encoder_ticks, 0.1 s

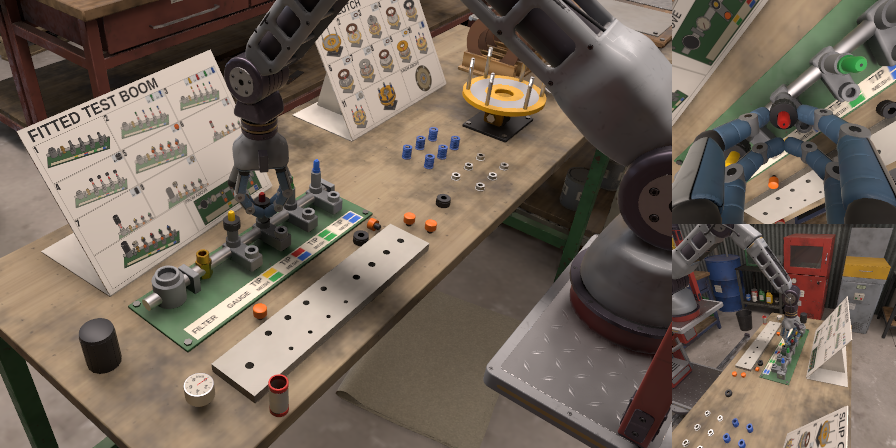R joints -7 51 92 0 37 136, 837 72 895, -1 0 -100, -64 -77 0, 25, tips 17 -21 146, 18 21 147, -18 6 143, -18 -6 142. Torso joints 504. Base. Camera 162 734 1576, 48 -63 -61, -78 -63 3
1971,2624,3097,2050,2474,3597,25,17,-21,146,18,21,147,-18,6,143,-18,-6,142,504,0,0,2048

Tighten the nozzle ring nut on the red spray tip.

1970,2618,3098,2050,2480,3599,24,17,-20,146,18,21,147,-18,6,142,-18,-5,141,504,0,0,2048
